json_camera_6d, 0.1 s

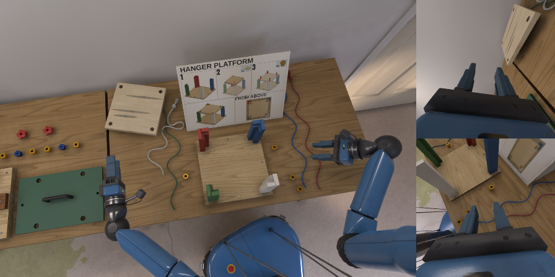R 393 47 985, -67 9 74, 23 -92 32, 36. L -327 81 932, -19 -91 37, -4 38 92, 44. Base. Camera 1940, -1 -33 -94
{"right": {"position": [0.393, 0.047, 0.985], "rotation": [-0.704, -0.388, -0.595, 0.233, -0.918, 0.322], "gripper": 0.036}, "left": {"position": [-0.327, 0.081, 0.932], "rotation": [0.981, -0.161, 0.109, -0.039, 0.383, 0.923], "gripper": 0.044}, "base": [0.000, 0.000, 0.000]}

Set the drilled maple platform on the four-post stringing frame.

{"right": {"position": [0.393, 0.047, 0.985], "rotation": [-0.704, -0.388, -0.595, 0.233, -0.918, 0.322], "gripper": 0.036}, "left": {"position": [-0.329, 0.082, 0.932], "rotation": [0.979, -0.196, 0.063, 0.014, 0.368, 0.930], "gripper": 0.044}, "base": [0.000, 0.000, 0.000]}
